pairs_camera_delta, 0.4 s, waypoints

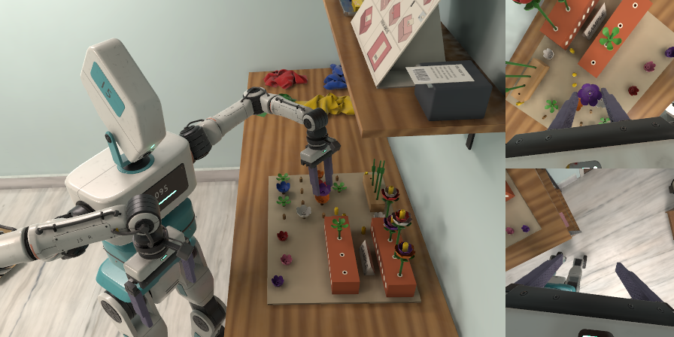R -186 290 996, 8 79 61, -59 53 -61, 128. L 239 63 1515, 17 83 53, -73 47 -50, 56. Base. Camera 1164, -8 -79 -61

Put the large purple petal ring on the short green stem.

R: position x=+0 y=+0 z=+0 | L: position x=+25 y=+42 z=-109 rotation rx=-0.4 ry=+0.2 rz=-0.1 grip=-3 | base forward=+0 left=+0 turn_left=+0.0
